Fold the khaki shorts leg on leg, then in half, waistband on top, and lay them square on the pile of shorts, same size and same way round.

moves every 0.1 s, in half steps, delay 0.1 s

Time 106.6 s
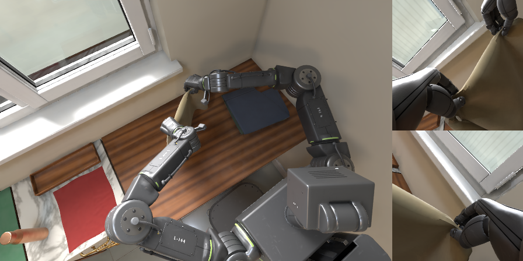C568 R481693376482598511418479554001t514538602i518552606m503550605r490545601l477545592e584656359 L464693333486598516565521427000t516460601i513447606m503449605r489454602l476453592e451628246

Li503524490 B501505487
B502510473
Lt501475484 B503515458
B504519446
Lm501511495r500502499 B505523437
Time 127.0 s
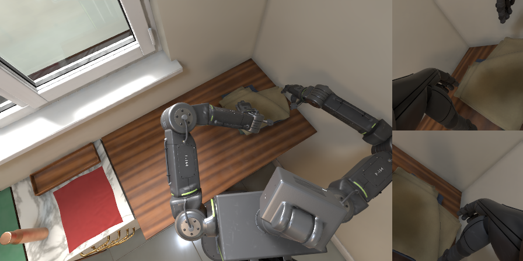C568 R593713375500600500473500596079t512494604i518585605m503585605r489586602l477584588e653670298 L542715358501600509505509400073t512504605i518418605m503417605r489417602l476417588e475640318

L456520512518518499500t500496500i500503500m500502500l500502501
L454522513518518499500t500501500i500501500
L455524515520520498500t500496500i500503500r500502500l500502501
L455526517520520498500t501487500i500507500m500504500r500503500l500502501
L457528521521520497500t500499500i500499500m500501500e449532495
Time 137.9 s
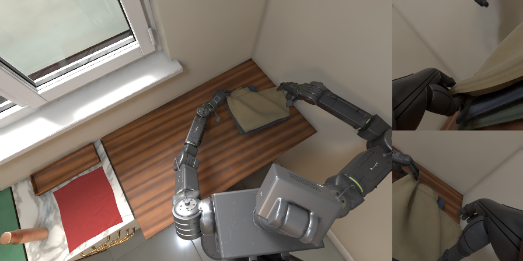C568 R588714379500600500471500596079t512494604i518585605m503585605r489586602l477584588e649670305 L528752405547571553453571447000t516459601i520446607m502454605r489459602l477457592e473723302

L571498467500510500500 B513507518
L570500466500510500500 B514507518
L569500467500510500500 B513506518
L565500469500508500500 B512505516
L558498473500506500500 B510505513
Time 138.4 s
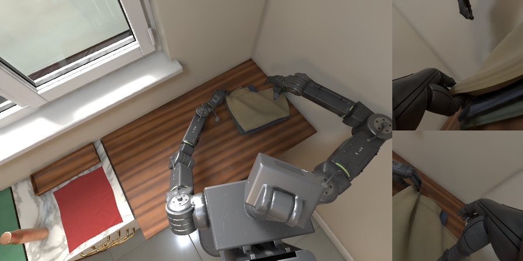C568 R574714389500600500464500593079t512494604i518585605m503585605r489586602l477584588e640670318 L526752405547571553454571447000t516459601i520446607m502454605r489459602l477457592e468724303

L549498476501506502500 B508504510
L537498483 B505503508
L523498489
L512498493500502500500
hold
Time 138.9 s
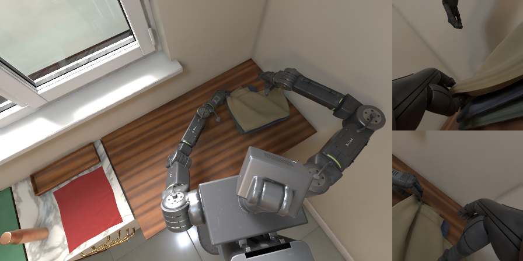C568 R566714394500600500461500592079t512494604i518585605m503585605r489586602l477584588e635670325 L528752405546571553453571447000t516459601i520446607m502454605r489459602l477457592e466725303

L502498496
hold
hold
hold
R497500499i500499500l499500500
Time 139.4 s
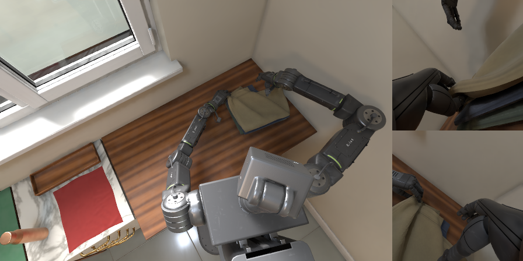C568 R566714393500600500461500592079t512494604i518585605m503585605r489586602l477584588e635670325 L529752405547571553453571447000t516459601i520446607m502454605r489459602l477457592e466725304

R489510509499504498500t500503501i500498501m500499500r500499500
R478522522497510499500t500509502i499495501m500497500r500497500l500499500 L499498498
R466532534495516499500t500502500i500499500m501500500
R458540543495518499500t500509502i500495501m500498501r500496500l500499500
R454546548494522497500t500496499i500501499m500498500r500499500
R452550549494524497500t500500499i500498499m500496500r500496500l499500500
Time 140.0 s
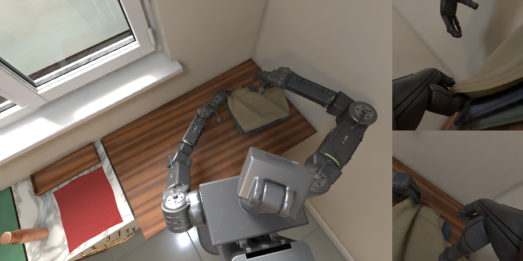C568 R562718398500600497468503595071t512500606i518582606m503584606r489582602l478580590e630672331 L529752405547571553453571447000t516459601i520446607m502454605r489459602l477457592e466725304

R452556549494526497500t500498498i500499499m500496499
R452558549494528497500i500496500m500496500r500496500l499499501
R456562547491530496500t500502499i500496500m500495500r500496500
R460562542491530496500t500505500m500498500r500495500l500498501
R466562534491530496500t501518500i500491500m500495499e421522535
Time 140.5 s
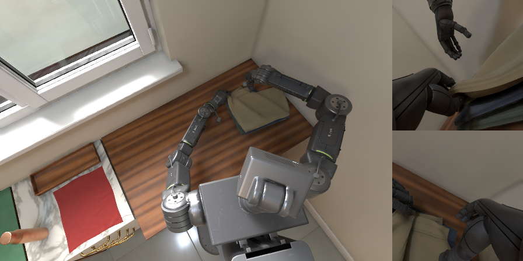C568 R553730408502600491485510598065t513500604i518577605m503577605r490577602l477577591e615676341 L529752405547571553453571447000t516459601i520446607m502454605r489459602l477457592e466725304

R473562525494528497500t500505500i500496500m500496500r500497500l500498501
R481558516498510497500t500507500i500496500
R487556510502492499500t499496500i500501500l500499500
R490552506505478501500t500497500m500499500l500499500
R493550504506472503500r500499500
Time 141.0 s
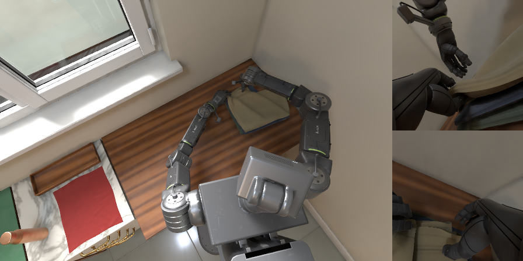C568 R548742413502599485498515599049t513510605i518571605m503573605r490573602l477574592e603681346 L529752405547571553453571447000t516459601i520446607m502454605r489459602l477457592e466725304

R495544503508472502500
R496540500508474502500i500499500m500499500l500499500
R497534499506478503500
R499528498504482502500
R499518498504488502500
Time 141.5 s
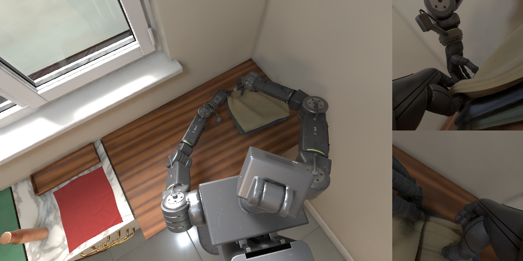C568 R546751415503599490480510597052t513507604i518571605m503572605r490572602l477573592e603686344 L529752405547571553453571447000t516459601i520446607m502454605r489459602l477457592e466725304

Rt499501500
R501510497t499502500
hold
hold
R502506496500500500500t499503500r500495500l500496500
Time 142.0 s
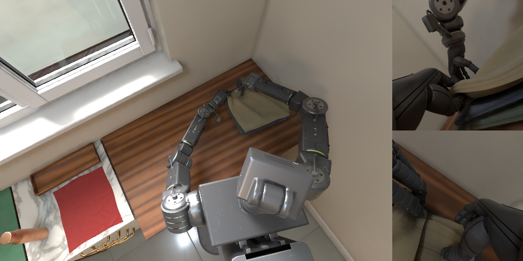C568 R546752415502600491474509596053t513506604i518571605m503571605r490572602l477573592e603687344 L528752404547571553453571447000t516459601i520446607m502454605r489459602l477457592e466725304

R501504495t500516499i500493499m500496499r500494500l500495500
R503504494499500498500t501530495i500485498m500492499r500495500l500496500
R502504492t503541488i499479496m500488498r500496500l500497500
R502504492499500498500t504537487i499482496m500488498r500494500l500494500
R502504492t503526489i500485496m500488498r500491500l500491500
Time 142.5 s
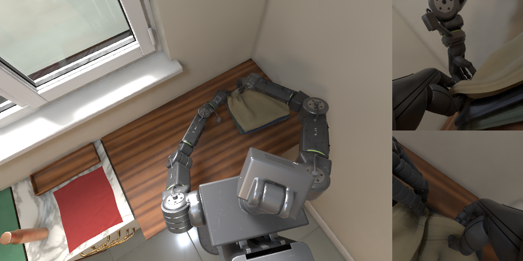C568 R547752414503599490474510596012t514534599i517554603m503563604r490565602l477567592e604687344 L529752404547571553453571447000t516459601i520446607m502454605r489459602l477457592e466725304

R503502489497500499500t501509497i500490498m500490499r500490500l500490500
R503500489t500503500i500492499m500494500r500491500l500492500
R503502489496500500500t500500501i500493499r500493500l500494500
R502502487m500495500r500495500l500495500
R504504486t500501501
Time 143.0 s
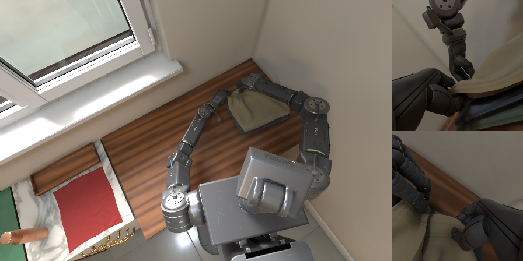C568 R547752413503599489474511596002t514539599i518552604m503555604r490552603l477554592e605687344 L529752405547571553453571447000t516459601i520446607m502454605r489459602l477457592e466725304

R504504486497500499500t500504499i499491498m500495499r500497499
R504504486496500498500t502515493i499485495m501492497l500498500
R502504487t502519489i499482493m501490496
R502504487496500498500t503520488i500482492r500498500l500498500
R503504489t503520488i500481492m500490496r500498500
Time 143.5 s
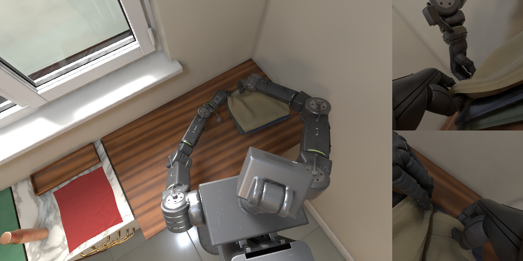C568 R547752411503599488474513596000t514540599i517552605m504553604r490549602l477550592e606686343 L529752405547571553453571447000t516459601i520446607m502454605r489459602l477457592e466725304

R501504490495502499500r500498500
R500504493i497481492m500489496r500498500l500499500
Rt502520488i496480492r500498500l500498500
R499504494497500499500m501489496r500498500
Rr500498500
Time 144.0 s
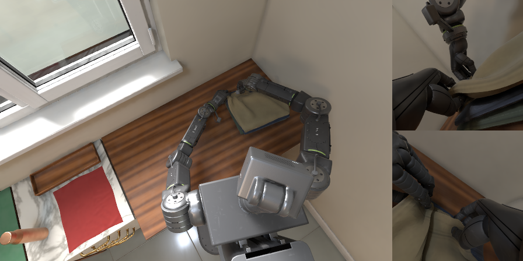C568 R548752410504599486474515595000t515541599i521551605m503551605r489547603l477548592e606686343 L529752405547571553453571447000t516459601i520446607m502454605r489459602l477457592e466725304

Rt503520488m501489496r500498500l500499500
Ri496480491
Rt503521487m501489495r500498499l500499500
Ri498479491m501489495
R502506496t505521488
hold
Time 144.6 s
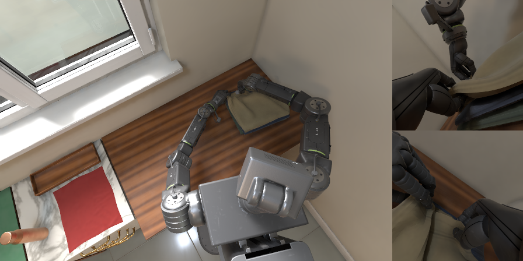C568 R547752410504599485474515595000t512541599i516552605m503551605r489545602l477547592e606686344 L528752404547571553453571447000t516459601i520446607m502454605r489459602l477457592e466725304

Rr500499500
Rt505521487i500478491m501488495l500499500
Rr500498500
R502502496i499477490 L499496498
R501498495t504522486m500488494l500499500 L501494497
R502490496 L498490497
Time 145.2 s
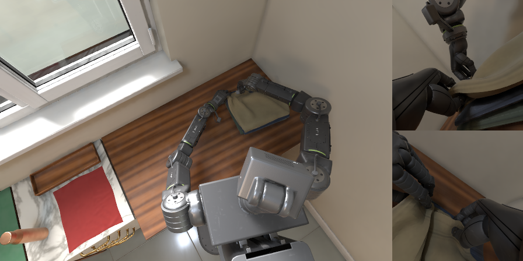C568 R548752410504599485474515595000t514541600i520551606m504551606r489545603l477546592e606686343 L529752405547571553453571447000t516459601i520446607m502454605r489459602l477457592e466725304

R505484497500502500500m501488494 L500486496
R506478499e504484502 L500482496
R506474499500502500500 L500480496
R507472500r500499500 L500480496
R510474501500502500500 L498480497
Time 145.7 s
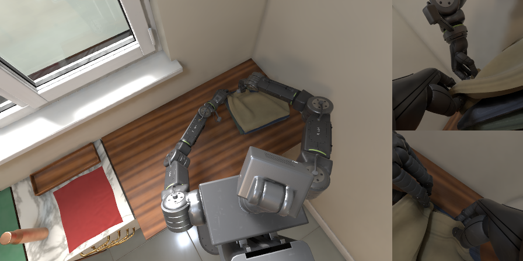C568 R549750410504599485475515596000t512542600i518551606m503550606r489544602l476545592e607684343 L529750404547571553453571447000t516459601i520446607m502454605r489459602l477457592e463724304

R511476503 L500480496
R512476505500504500500 L500480496
R513476506 L500480496
R515478505500506500500 L498482497
R516480507 L498482497
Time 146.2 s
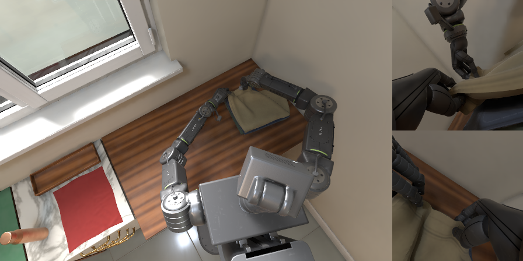C568 R551745411503599485476515596000t512542600i518551606m503550606r489544603l476545592e609682343 L529746404547571553453571447000t516459601i520446607m502454605r489459602l477457592e460721306

R517482506500504500500 L500484496
R517484506499504498500 L500486496
R517486506 L500488496
R516488507500504500500 L498488497
R516490507 L498490497
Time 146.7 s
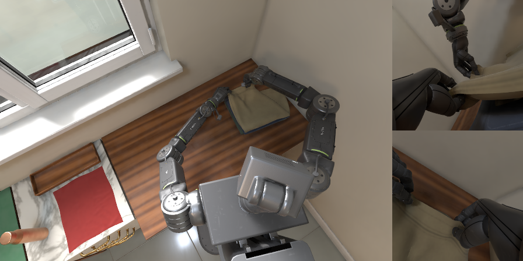C568 R554742413503599484479516596000t513542600i518551606m503550606r489544603l476545592e610681343 L529744404547571553453571447000t516459601i520446607m502453605r489459602l477457592e457718308

R513492506502504499500
hold
Ll500501500
Lt502475483i496528488
hold
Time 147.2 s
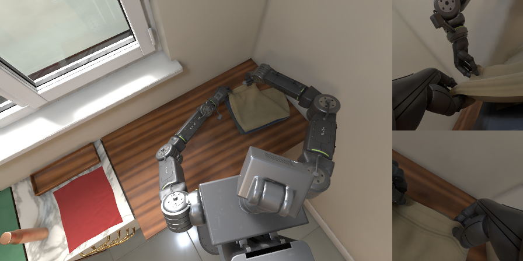C568 R556741414503599485481515597000t513542600i518551606m503550606r489544603l477545592e610680343 L530743404547571553453571447000t516459601i520446607m502453605r489459602l477457592e456717308

Lm502511494
Lr500501500
R504502500 L494500497
R503506501500500500500 L492504498
R503510501 L493508500
R503512501 L493510500
R501514502 L493512500
R500518500 L493514500
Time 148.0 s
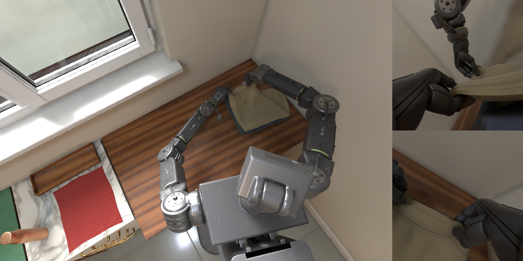C568 R556742415503599485480516597000t513542600i518551606m503550606r489544603l477545592e610681343 L529744404547571553453571447000t516459601i519446607m502453605r489459602l477457592e458719307

R500520500 L495516499
R502520499 L495516499
R500520500 L495516499t502474483
R500520500500498500500 L495518499
R500520500 L495516499
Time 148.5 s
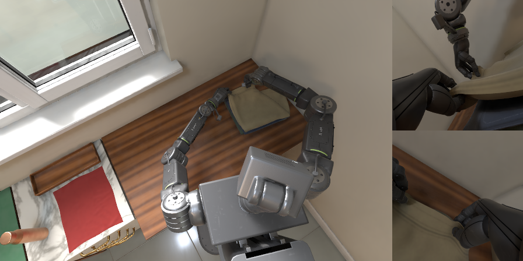C568 R556746415503599485480516597000t513542600i518551606m503550606r489544603l477545592e608683343 L529747405547571553453571447000t516459601i519446607m502453605r489459602l477457592e462722306

R502518499 L495516499
R502518499 L496514498
R502516499 L496512498
R502514499 L496510498
R501512497502500499500 L496510498
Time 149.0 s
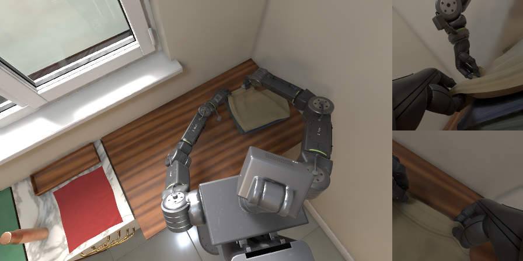C568 R555750415503599484479516597000t513542600i518551606m503550606r489544603l477545592e607685343 L529750405547571553453571447000t516459601i519446607m502453605r489459602l477457592e465724305

R502508499t503515492i498482493m501490496r500501500l500501500
R500504500t501499501i499492497m501497498r500505500l500505500
R499502503502500499500t500487504i500499499m501501499r501507499l500507500
R499502505t500486504i501499499r500506500l500505500
R497502506t499484504i500503500m500504500r500507500l500506500
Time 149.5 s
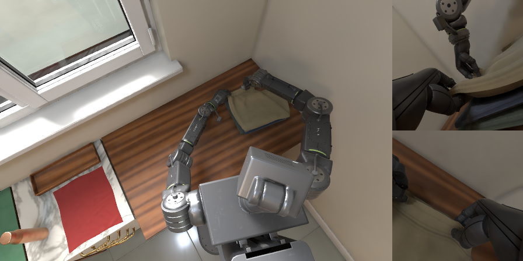C568 R555751416503599485479515597002t514537602i518551605m503551605r489548602l477549592e607686343 L529752405547571553453571447000t516459601i519446607m502453605r489459602l477457592e467724304

R497500506t499488502r500504500 L498498497
R497500506503500501500t499486501i500506500m500505500r500506500l500507500
R497500506t499491500i500502500m500501500r500502500l500503500
R498500508t499489499i500505500m500505500r500506500l500507500
R496500509503500501500t499493499i500503500m500503500r500503500l500504500
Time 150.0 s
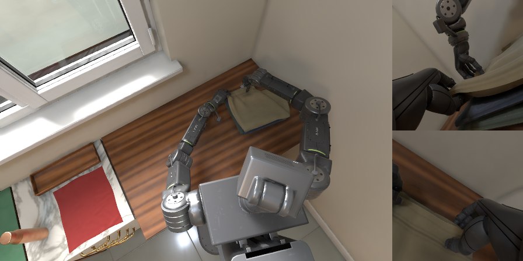C568 R555752418503599486479514597025t513519605i518556605m504556605r489556602l477557592e605686344 L529752405547571553453571447000t516459601i519446607m502453605r489459602l477457592e467724304

R495500508t499491499i500506500m500506500r500506500l500506500
R495500508t499494500
R497498506t500494500i500506500m500506500r500506500l500506500
R497498506503500501500
R497498506t500498500
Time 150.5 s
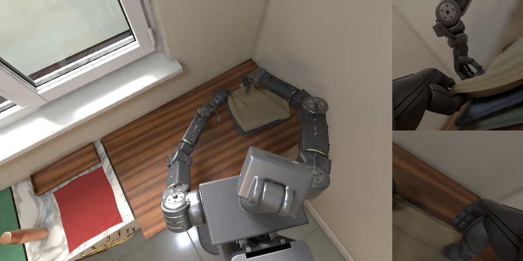C568 R555752420503599487479513597042t512509604i518563605m503563605r489563602l477565592e603687344 L529752405547571553453571447000t516459601i519446607m502453605r489459602l477457592e467724304

Rt500501500
R497498502502500499500t500503500
Rt500504500
Rt500505501
R499498498t500505501
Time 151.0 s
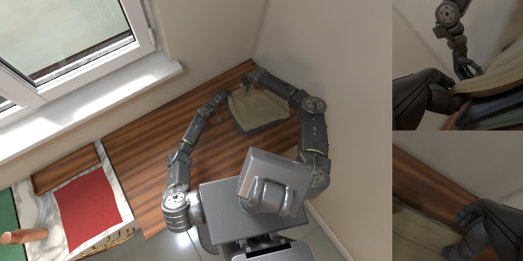C568 R554752421502599488479512597045t512508604i518565605m503565605r489566602l477568592e602687345 L529752405547571553453571447000t516459601i519446607m502454605r489459602l477457592e467724304

Rt500505500
Rt500505500
Rt500505500 L501496497t501477486i497527489m502509496r500499500
R499500498 L502494499t499490495i498519494m502505498r500496500l499496500
R499502498t500504500 L503490498t497508501i498507497m501497499r500493500l499492500
L502490499t497514503i498502498m501495500r500490500l500490500
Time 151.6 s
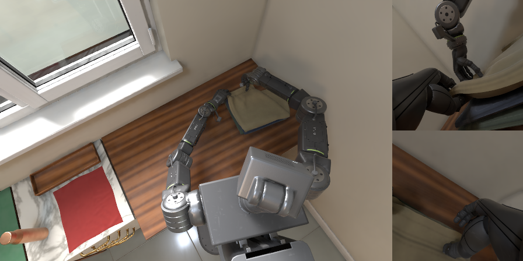C568 R554752421503599488479512597041t513512605i518565605m503565605r489566602l477568592e602687345 L529751405547571553453571447000t516460602i519446607m503453606r490457602l477455592e467724304

L501488502t496513503i498503498l500494500
Rt500504499 L501490502t497513502i499497499m501493501r500492500l500493500
Rt500505499 L499490503t499507500m500495500l500495500
L498490501t500506499i500494500m500494499r500494500l500493500
L495490499t501502500m500498500r500497500l500497500
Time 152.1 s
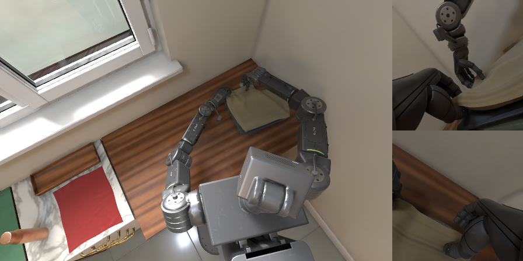C568 R554752421503599488479512597040t512513604i518565605m503565605r489566602l477568592e602687345 L530750406547571553453571447019t512478605i517446605m504445605r489445602l477444592e466723305

L491490496t501504500i501494500m500495500r500494500l500494500
L486490496i501495500m500495500r500495500
L483492494t500505500i500494500m500494500r500494500l500493500
L482492492i500497500m500497500r500497500l500497500
L479492492t500506500i500495500m500495500r500495500l500495500
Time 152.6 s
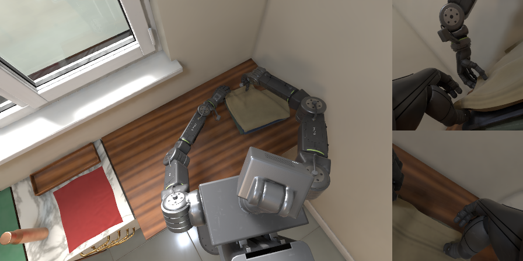C568 R554752421503599488479512597040t512513604i518565605m503565605r489566602l477568592e602687345 L528748406547571553453571447033t513483605i518437605m503437605r489437602l476435592e463722306

L474490492t500504500
L474490492t500505500i500495500m500495500r500494500l500495500
Rt501504500 L472488491r500497500
L471484489t500505500i500495500m500495500r500495500l501497500
L468480489l501497500
